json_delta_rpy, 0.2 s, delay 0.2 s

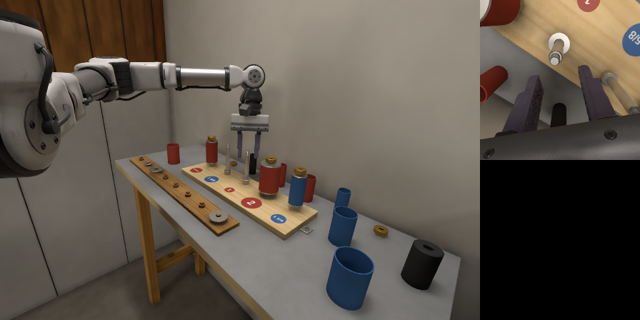R 742 -109 106, -13 -6 -99, -40 91 0, 39. Base. Camera 137 -335 327, 86 36 -35, 40 -92 4

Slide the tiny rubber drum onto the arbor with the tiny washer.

{"arm": {"position": {"x": 26.3, "y": 4.5, "z": -1.5}, "rotation": {"roll": 1.5, "pitch": -5.2, "yaw": -6.1}}}
